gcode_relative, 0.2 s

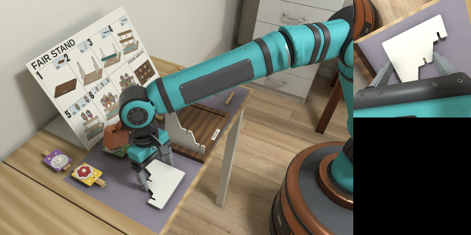R 480 687 17, -26 -1 -97, -3 100 0, 93. Base. Camera 99 1033 720, 48 -54 -69, -74 -67 0

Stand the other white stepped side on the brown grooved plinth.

G91 G1 X-0.5 Y-0.3 Z8.4 A0.0 B0.0 C0.0 S83.0
